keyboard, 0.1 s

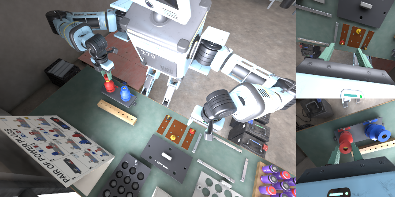R -214 609 530, 0 100 0, 83 0 -55, 35. L 236 581 221, -1 100 1, -86 -2 51, 68. Base. Camera 754, 3 85 53, 100 -3 0

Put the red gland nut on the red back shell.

R> a1 f2 s1 x35
